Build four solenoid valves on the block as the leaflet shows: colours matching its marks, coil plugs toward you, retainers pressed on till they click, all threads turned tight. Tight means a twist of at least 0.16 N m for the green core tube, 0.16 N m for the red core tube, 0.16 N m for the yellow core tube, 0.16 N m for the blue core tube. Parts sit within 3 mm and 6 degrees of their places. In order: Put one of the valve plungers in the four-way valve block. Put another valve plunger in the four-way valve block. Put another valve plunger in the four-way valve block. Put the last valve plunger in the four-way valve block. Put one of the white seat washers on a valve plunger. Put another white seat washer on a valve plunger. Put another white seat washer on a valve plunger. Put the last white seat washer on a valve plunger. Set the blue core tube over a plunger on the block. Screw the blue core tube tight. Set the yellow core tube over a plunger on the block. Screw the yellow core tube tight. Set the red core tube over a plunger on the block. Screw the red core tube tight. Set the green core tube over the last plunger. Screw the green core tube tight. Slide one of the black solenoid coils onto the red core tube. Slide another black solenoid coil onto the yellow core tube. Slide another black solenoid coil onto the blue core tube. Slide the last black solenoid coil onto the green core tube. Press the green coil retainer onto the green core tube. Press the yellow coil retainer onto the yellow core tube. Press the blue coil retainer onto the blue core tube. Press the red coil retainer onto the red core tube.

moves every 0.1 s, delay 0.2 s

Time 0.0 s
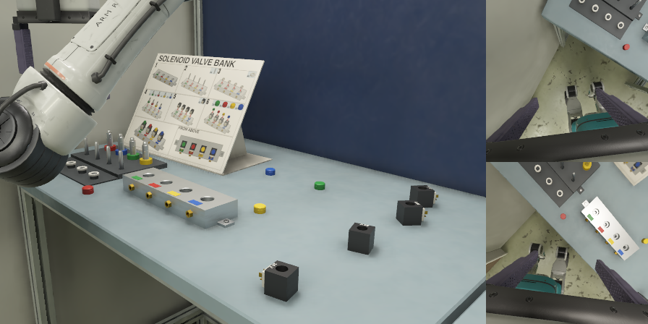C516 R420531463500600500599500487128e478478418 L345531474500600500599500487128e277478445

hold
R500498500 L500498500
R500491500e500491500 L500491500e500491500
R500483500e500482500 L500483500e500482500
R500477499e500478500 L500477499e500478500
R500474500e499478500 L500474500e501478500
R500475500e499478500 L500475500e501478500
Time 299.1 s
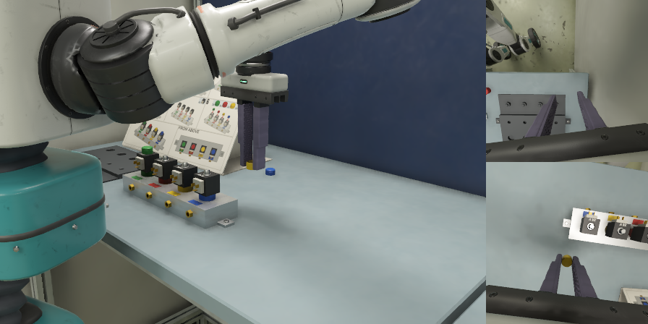C516 R500561467500600500430500571023e538483403 L359552538500600500420500560046e305503490

R454490507
R453496507
R455501507
R467507506e484493522
R481511503
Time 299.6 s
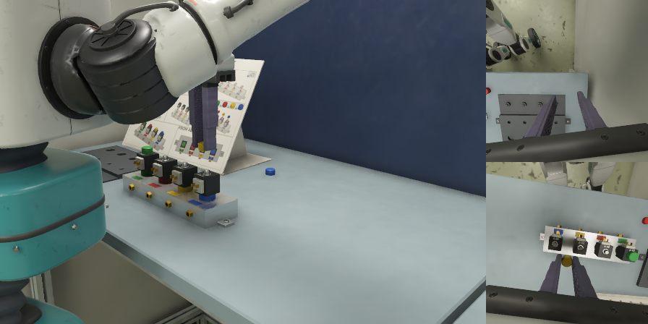C516 R475556471501600500430501571023e527476419 L359552539500600500420500560046e305503490

R493508501
hold
R500500500
hold
R500501500
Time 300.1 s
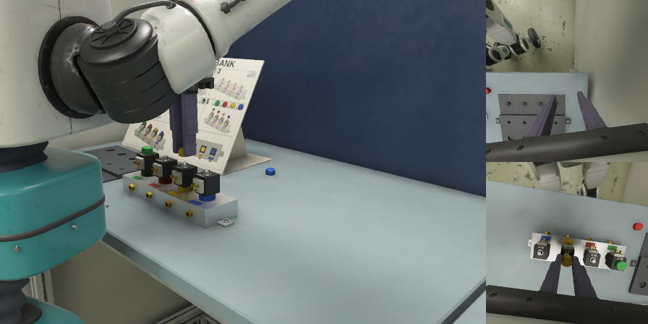C516 R470559472500600500430500571023e525475423 L359552539500600500420500560046e305503490

R500504500
R500507500
R500507501
R500506501
R500506500
R500507499
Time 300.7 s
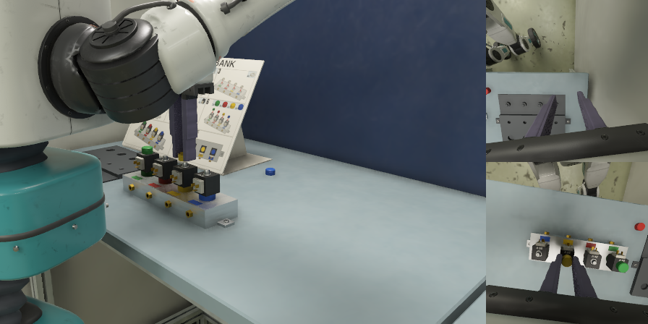C516 R470562472500600500430500571023e525476424 L359552539500600500420500560046e305503490

hold
hold
hold
R500503501
R500505500
R500506500
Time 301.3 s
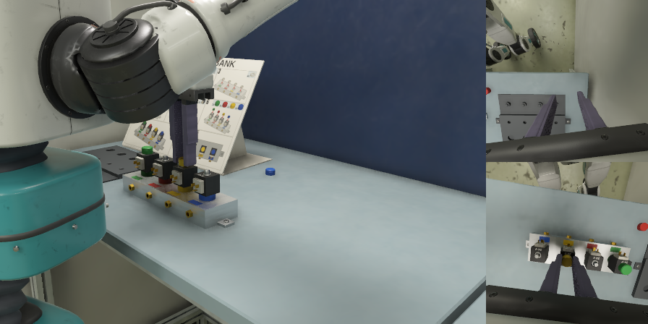C516 R470564472500600500430500571023e525477424 L359552539500600500420500560046e305503490

R500508500
R500510500
R500510500
R499510501
hold
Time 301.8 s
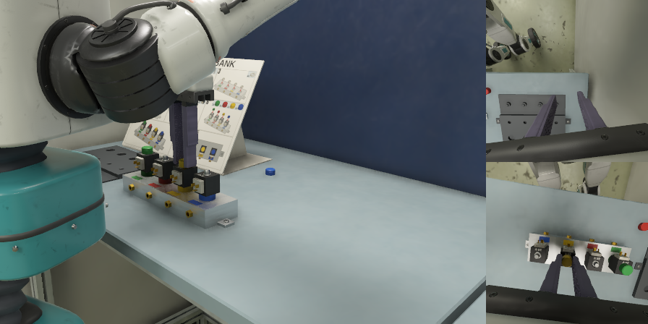C516 R470564472501600500430500571023e525477424 L359552538500600500420500560046e305503490

hold
hold
R499505500
R499502500
R499500501
R499497501
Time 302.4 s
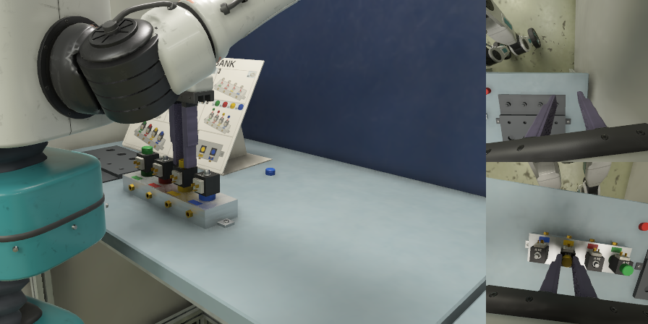C516 R470565472501600500430500571023e525477424 L359552539500600500420500560046e305503490

hold
hold
R499498501
R499500501500500500513
hold
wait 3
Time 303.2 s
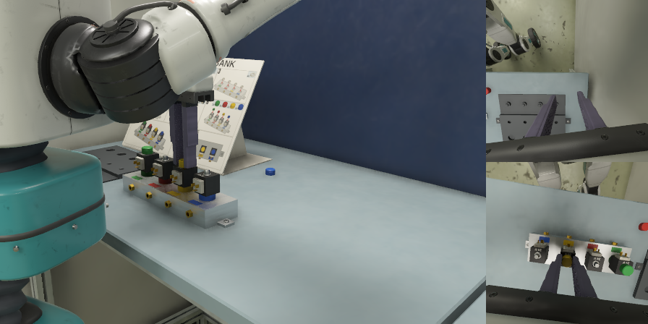C516 R470565472500600500430500571033e525477425 L359552539500600500420500560046e305503490

hold
hold
R500488499
R502477501500500500508
R510479512501498499500
R520488524502495498500
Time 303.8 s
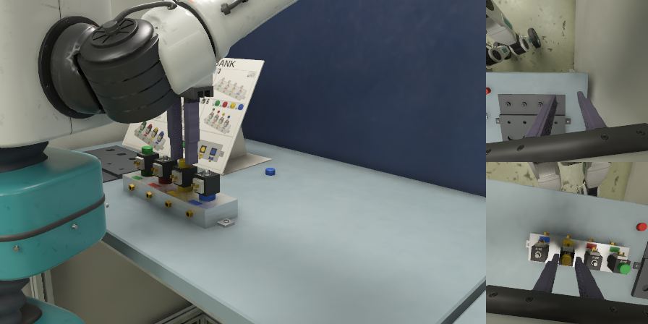C516 R470560472500600500430500571036e525476423 L359552539500600500420500560046e305503490

R529500534503493498500
R534508540503492498500e501510507
R536512542503492497500
R536513543504492497500
R536514542504491497500
